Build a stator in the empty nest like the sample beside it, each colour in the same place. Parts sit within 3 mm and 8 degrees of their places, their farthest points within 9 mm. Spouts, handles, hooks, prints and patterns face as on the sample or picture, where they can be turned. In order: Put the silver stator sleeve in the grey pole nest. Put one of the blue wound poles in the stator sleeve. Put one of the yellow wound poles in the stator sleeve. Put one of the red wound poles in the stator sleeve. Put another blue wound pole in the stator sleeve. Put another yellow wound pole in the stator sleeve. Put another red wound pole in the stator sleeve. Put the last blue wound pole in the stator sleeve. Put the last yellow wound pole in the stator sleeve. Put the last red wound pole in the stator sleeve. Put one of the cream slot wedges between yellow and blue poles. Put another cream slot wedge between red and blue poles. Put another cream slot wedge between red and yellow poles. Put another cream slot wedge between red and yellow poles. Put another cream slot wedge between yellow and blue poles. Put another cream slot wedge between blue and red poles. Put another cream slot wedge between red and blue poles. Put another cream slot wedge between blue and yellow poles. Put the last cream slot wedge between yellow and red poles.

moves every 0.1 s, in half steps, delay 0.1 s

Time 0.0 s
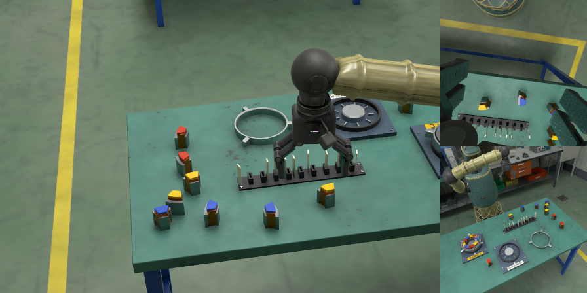C537 R531729531500600501400500503112e647701525

hold
B502500504
B508500514
B516500527
R496502503 B524501540
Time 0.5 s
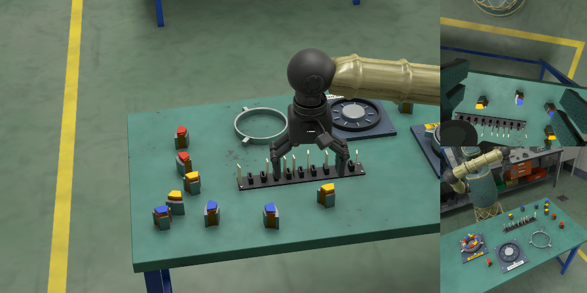C537 R526728531499600501400499499112e642701530

B530501551
R496502500 B535502559
B540502567
B543503571
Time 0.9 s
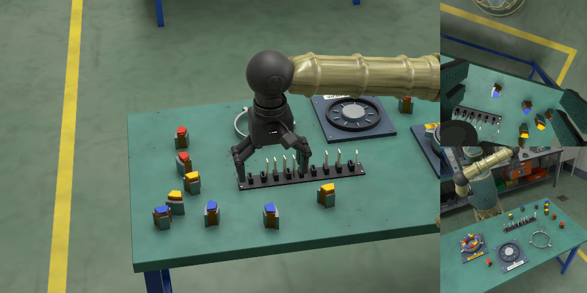C537 R503729531499600501402500481112e619701551

B544503574
B543503572
R500498496 B541503569
B538503563
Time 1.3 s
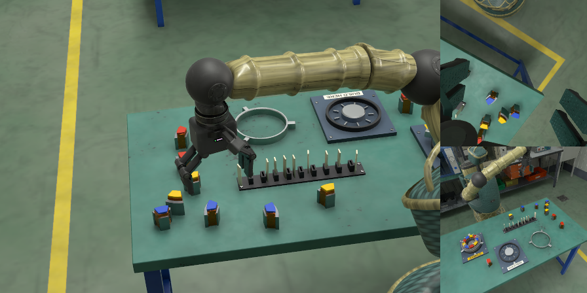C537 R473729525500600500409500457112e584701570

B533502554
R502498501 B527501544
B521501533
B513501521
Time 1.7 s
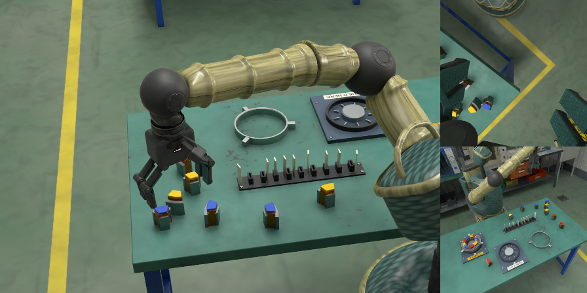C537 R460729520500600500415500447112e561701579

B505501509
R504498500
hold
hold
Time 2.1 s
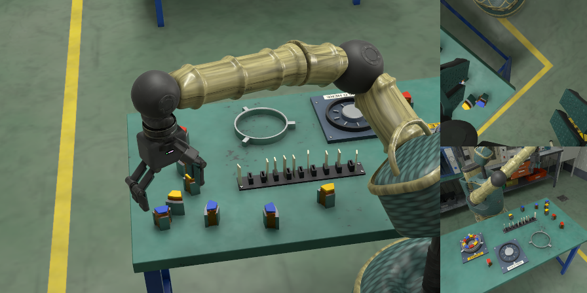C537 R459729519499600500416500446112e558701580

hold
hold
hold
hold
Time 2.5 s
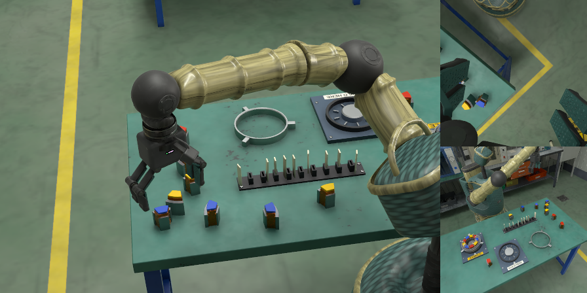C537 R458729519499600500416500446112e558701580

R506502512500504500460 B500500500
R513506524500510500460
R524512547500518500460
R535516566500526500460
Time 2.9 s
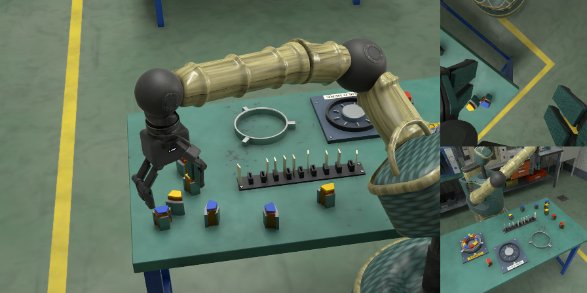C537 R462731527499600500411500455065e563701584

R546520584500532500460
R552524596500538500473
R552526600500540500500
R552526600500540500500
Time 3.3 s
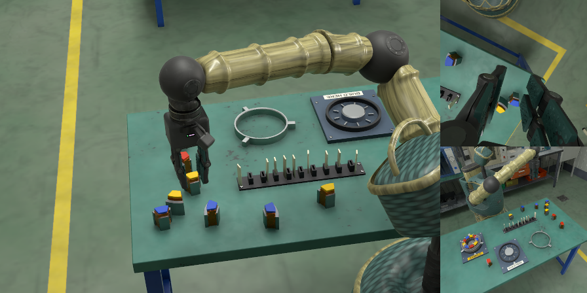C537 R473736548499600500402499482032e579703595

R553526598501540498500
R553526598501540498500
R553528598500540500500
R552528600500540500500
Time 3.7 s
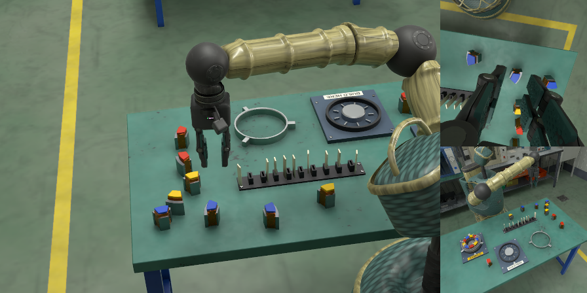C537 R485742570499600500401499513032e596707603

R552528600501542498500
R551530597501540498500
R551530597500540500500
R553530598500540500500
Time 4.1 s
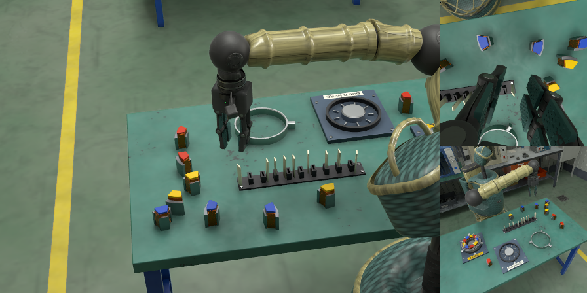C537 R496749593499600500410500543032e612711609

R553530598501540498500
R551532597501540498500
R549532597501540498500
R551534597502540501500
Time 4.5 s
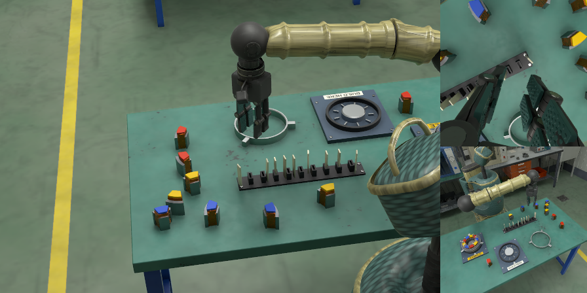C537 R506756612500600499425501566032e625716612

R549536597502540501500e549528513
R551536597501540498500e543528512
R549538597501540498500e540526510
R550538595503540499500
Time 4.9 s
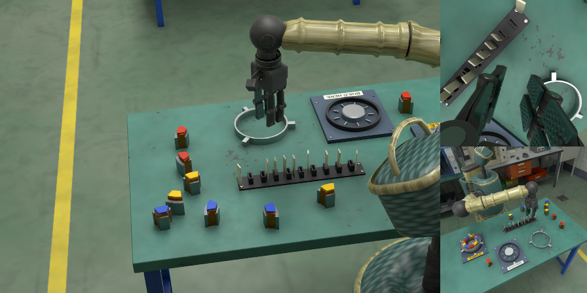C537 R517764634500600499448501586032e634722615

R550540595502540501500
R548544594500540500500
R546550593501540498500
R545552588503540499500
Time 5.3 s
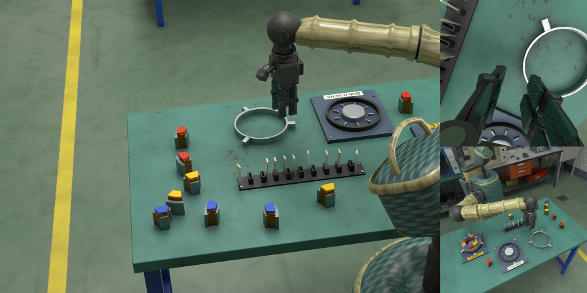C537 R528774655500600499477501597032e641727617

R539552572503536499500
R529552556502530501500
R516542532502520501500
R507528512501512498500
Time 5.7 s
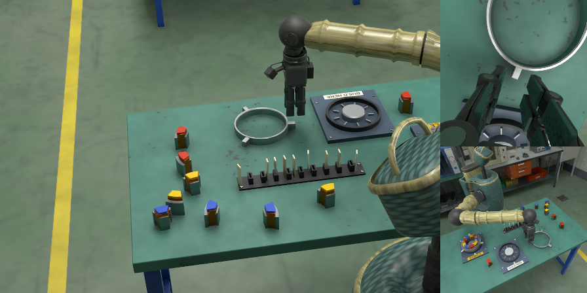C537 R535786668500600500501500600032e644732619

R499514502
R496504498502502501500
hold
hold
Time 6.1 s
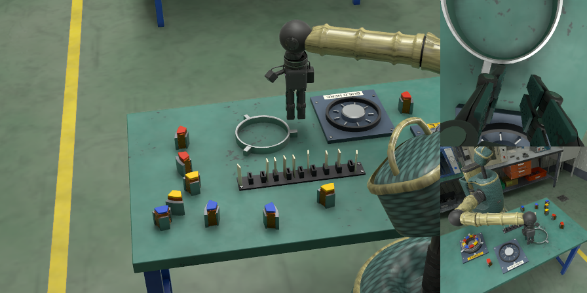C537 R534787668500600500503500600032e644733619

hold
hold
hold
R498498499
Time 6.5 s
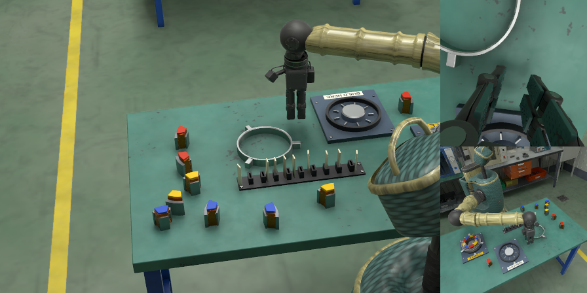C537 R534787668500600500503500600032e644733619

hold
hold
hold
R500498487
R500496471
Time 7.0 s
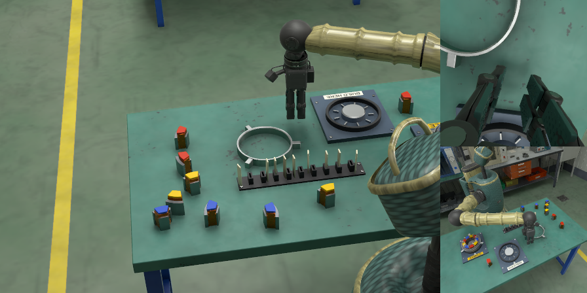C537 R534787667500600500503500600032e644732619

R503492448
R504492427e528496491
R506494418e528498491
R504500422
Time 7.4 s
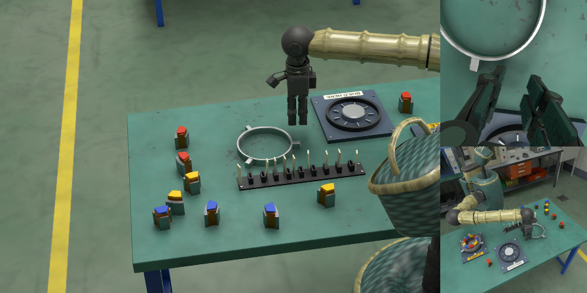C537 R535786653500600501503499600032e650731617

R503504442498500499500
R501506465
R501506485
hold
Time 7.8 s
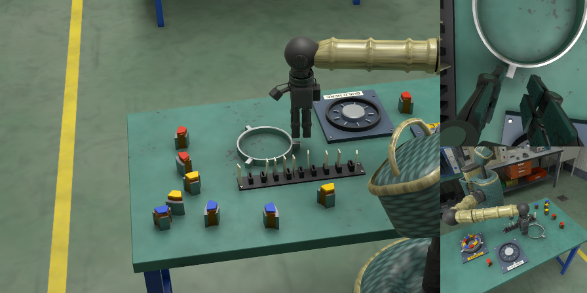C537 R536787645500600501503499600032e653731616

hold
hold
R502508496
R505518494500502500500
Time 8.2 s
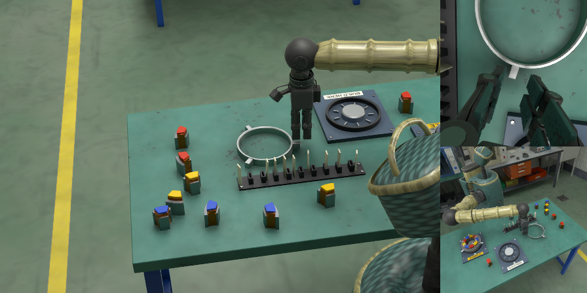C537 R536788644500600500503500600032e653731616

R505534494
R504542497
R501538498
R501524498
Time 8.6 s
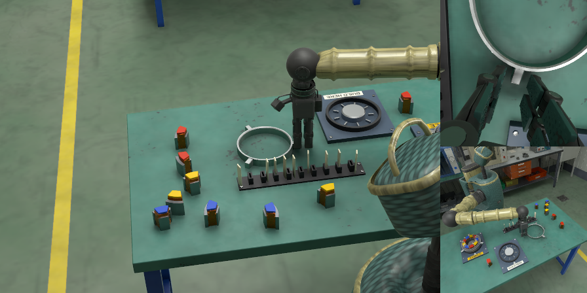C537 R537796644500600500503500600032e654734617

R501510498
hold
hold
R498500499500500500468
hold
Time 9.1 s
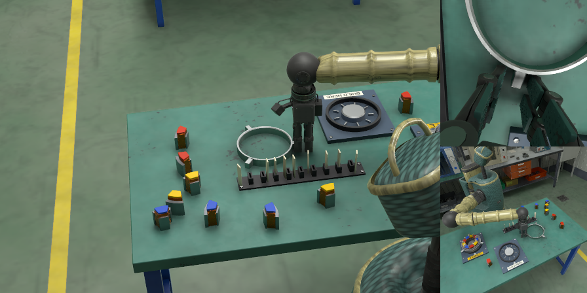C537 R537797644500600500503500600028e654734617

hold
hold
R500496500
R500488500
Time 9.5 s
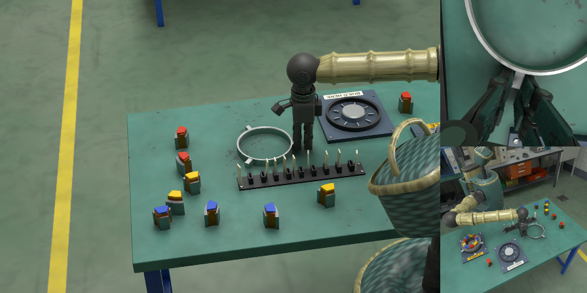C537 R537797644500600500503500600013e654734617

R500474500
R507452503500498500500
R520436514499496502500
R549440537501486503500
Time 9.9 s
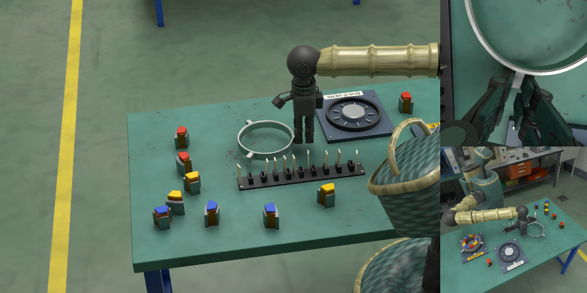C537 R539788645501600500502500600013e655731615

R574458558501476503500
R587472568500472500500e557526492
R589480569500472500500
R587486568502472501500
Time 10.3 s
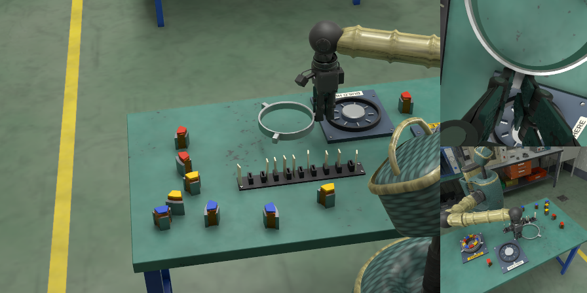C537 R557781659500600499482501598013e667736613

R589488569502470501500
R589492569502470501500
R589496569502470501500
R590496567500470500500
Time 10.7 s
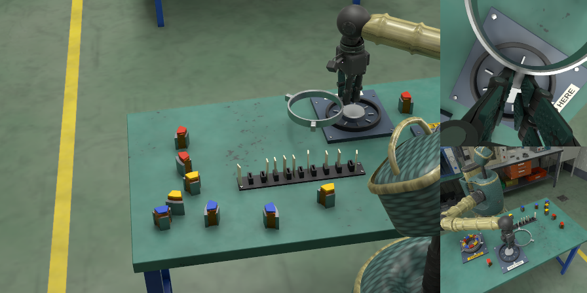C537 R579780677500600500456500590013e677740611

R586498566500472500500
R575504560502476501500
R563508550502480501500
R543508531500486500500
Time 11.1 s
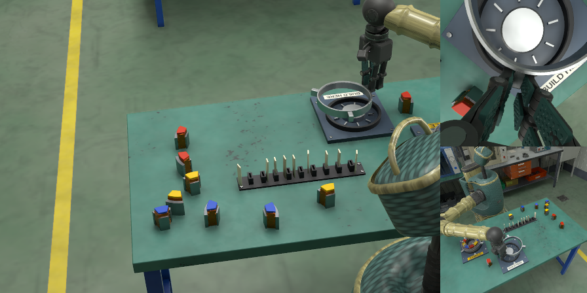C537 R594781688500600500442500582013e682744609

R523506517501490498500
R508504506
hold
hold
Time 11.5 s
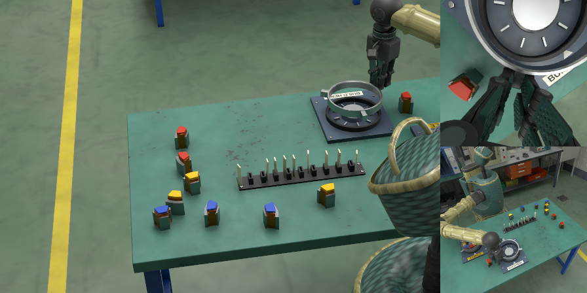C537 R597782691501600501439500579013e683745609

R496496498499500502500
R497498496
R497504492499502502500
R496508489
R497510492
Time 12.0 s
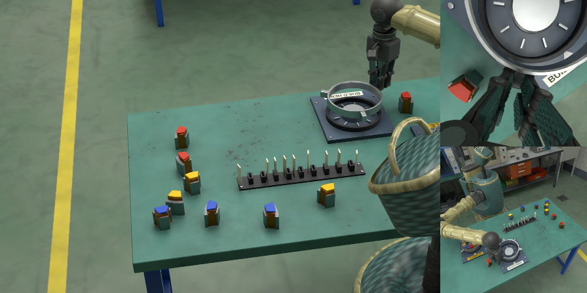C537 R597784690500600501440500580013e684745609

R497512496
R498518499e504514502
R500522500e503516504
R501520498
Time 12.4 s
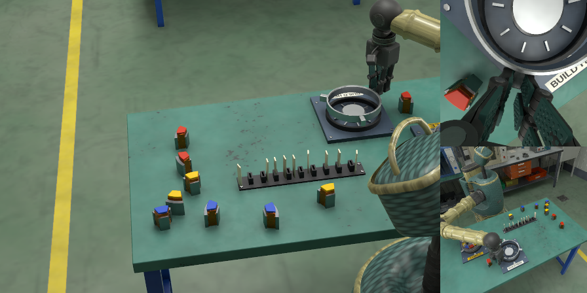C537 R597787690500600500440500580013e685748609

R499512497
hold
hold
hold
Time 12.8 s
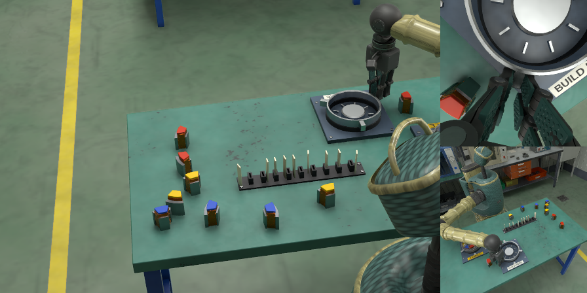C537 R597790690500600500440500580013e685748609

R498500499500500500511
R498496499
R498486499
R498470499
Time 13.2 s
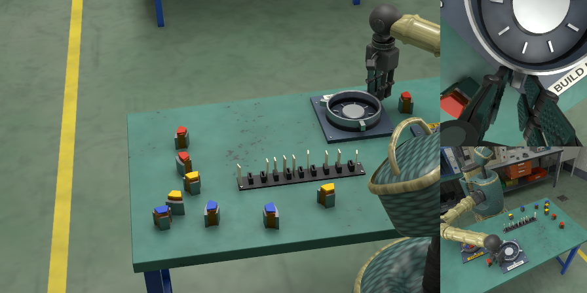C537 R597789690500600500440500580024e685748609

R498442499
R490422493
R455440465
R417470436500502500500
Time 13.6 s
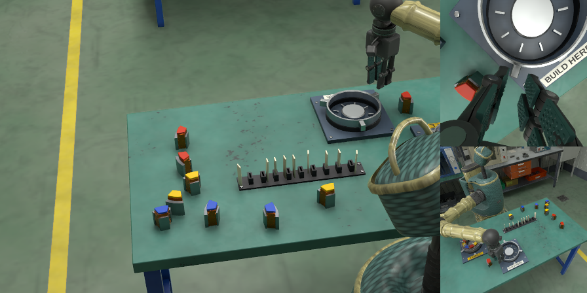C537 R593776687500600500440500580024e682743609

R399488423500506500500
R399494423500508500500e463482513
R398496422498508499500
R398498422498508499500
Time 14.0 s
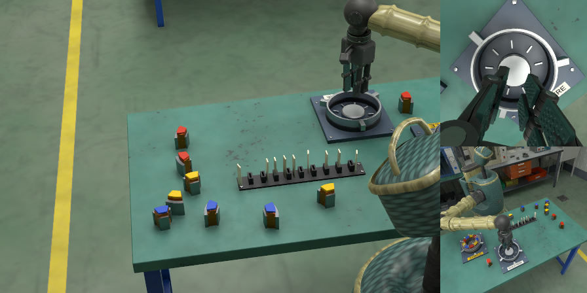C537 R571774670500600500444500583024e674738611

R398498422500508500500
R398498420499508502500
R399498423499508502500
R398498425499508502500e434478513
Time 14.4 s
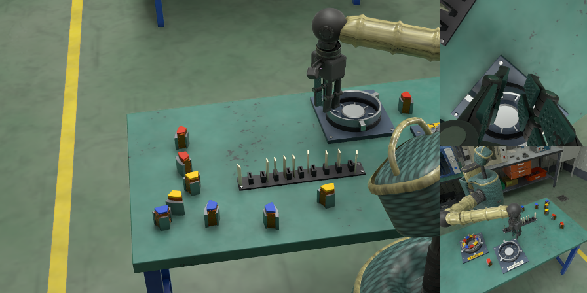C537 R549774653501600501449500586024e662731613

R399500423499508502500
R399500423497508501500
R399498423500508500500
R398500422500508500500
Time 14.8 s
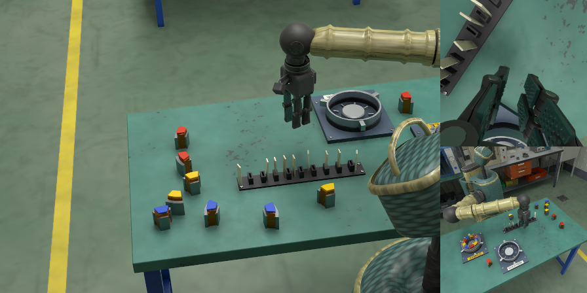C537 R527773636501600500454500589024e645725615

R399500423499508502500
R400500426499508502500e413480501
R400500426499508502500
R397502424499508502500
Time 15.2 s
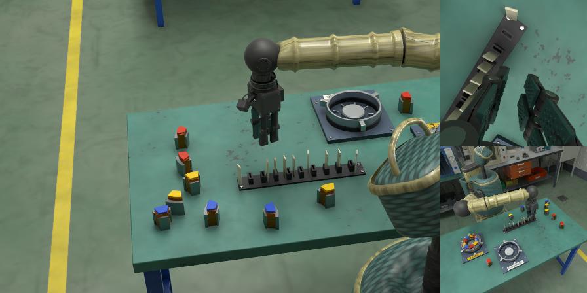C537 R505774619501600500460500591024e625719614

R399502423500508500500
R399502423500508500500
R400502426499508502500
R400502426499508502500
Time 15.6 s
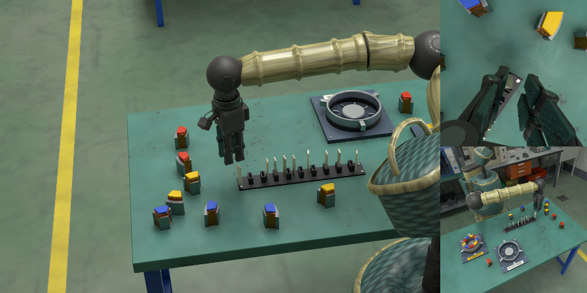C537 R480774600501600500466500594024e602714610

R400502426501508503500
R399504423501508503500
R401506424500508500500
R402506427500508500500
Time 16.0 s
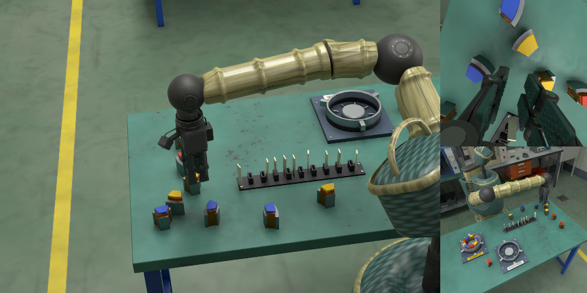C537 R461775585501600500471500596024e579712601

R410508433499506502500
R426508442501506503500
R449506462
R468506478499502502500
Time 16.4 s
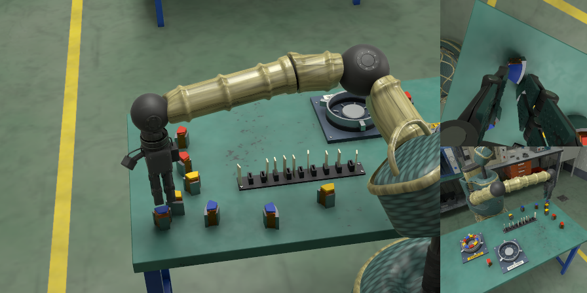C537 R445777572501600501475500597024e563712593

R486504491
hold
hold
hold
